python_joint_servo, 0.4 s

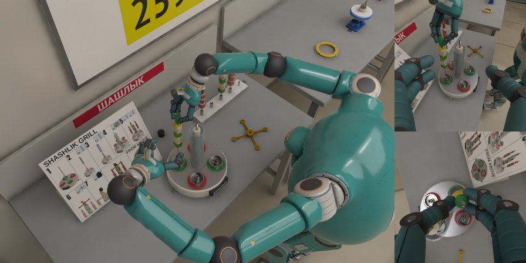R joints 104 15 -47 59 -104 87 -91, 562 147 338, 23 39 -89, 89 -45 4, 8, tips 0 -14 145, 12 12 147, -12 11 146. L joints 68 83 -25 69 -36 97 -153, 472 346 451, 9 -88 -47, -100 -10 0, 73, tips 0 45 146, 12 -44 147, -12 -44 147. Torso joints 473. Base. Camera 91 804 1334, 31 -51 -80, -86 -51 0
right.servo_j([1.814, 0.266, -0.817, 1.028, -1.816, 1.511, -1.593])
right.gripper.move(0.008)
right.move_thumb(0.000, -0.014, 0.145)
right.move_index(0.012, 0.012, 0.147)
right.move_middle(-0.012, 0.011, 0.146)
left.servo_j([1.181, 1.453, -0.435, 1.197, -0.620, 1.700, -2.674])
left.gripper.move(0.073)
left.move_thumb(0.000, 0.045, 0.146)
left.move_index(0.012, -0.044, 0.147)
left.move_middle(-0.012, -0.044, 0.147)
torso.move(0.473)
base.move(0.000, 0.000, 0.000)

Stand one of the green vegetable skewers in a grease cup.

right.servo_j([1.836, 0.208, -0.843, 0.985, -1.849, 1.479, -1.542])
right.gripper.move(0.000)
right.move_thumb(0.000, -0.003, 0.141)
right.move_index(0.012, 0.004, 0.143)
right.move_middle(-0.012, 0.004, 0.144)
left.servo_j([1.179, 1.453, -0.435, 1.197, -0.619, 1.699, -2.675])
left.move_thumb(0.000, 0.046, 0.146)
left.move_index(0.012, -0.045, 0.147)
left.move_middle(-0.012, -0.045, 0.147)
